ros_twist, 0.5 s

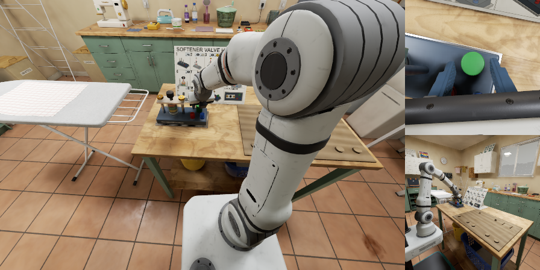R 561 137 82, 50 9 -86, 19 -98 1, 50. Base. Camera 0 147 527, 63 -3 -77, -5 -100 0

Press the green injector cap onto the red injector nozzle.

twist: {linear: {x: -0.103, y: -0.019, z: 0.158}, angular: {x: 0.03, y: -0.21, z: 0.00}}
gripper: {position: 0.050}
cmd_vel: {linear: {x: 0.000, y: 0.000}, angular: {z: 0.000}}
